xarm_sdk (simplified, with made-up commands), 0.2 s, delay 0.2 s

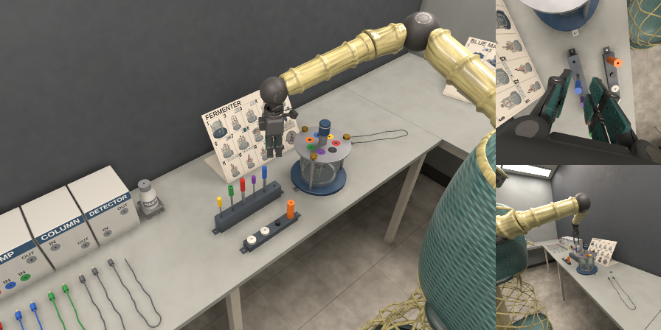R 730 130 262, -1 -1 -100, -85 52 0, 31. Base. Camera -34 775 1112, 60 -42 -68, -59 -80 -3
arm.set_servo_cartesian([730.4, 130.5, 261.8, 179.8, -0.6, -121.5])
arm.set_gripper_position(234)
base.move(0.0, 0.0, 0.0)

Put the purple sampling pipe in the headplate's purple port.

arm.set_servo_cartesian([734.3, 189.8, 241.8, 180.0, -0.3, -104.7])
base.move(0.1, 0.0, 0.0)
